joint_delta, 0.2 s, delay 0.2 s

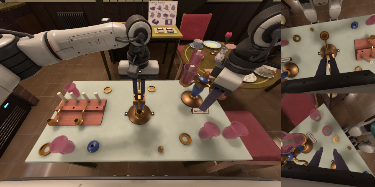R joints 101 62 -88 122 -79 97 -164, 370 -253 227, 0 0 -100, -71 71 0, 45. L joints 92 14 -85 91 -85 96 -101, 426 6 197, -4 0 -100, -1 100 0, 13. Torso joints 347. Base. Head 0 50. Camera 147 0 552, 64 0 -77, 0 -100 0

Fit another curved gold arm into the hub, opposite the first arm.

L490501493502491491500487 B500500500
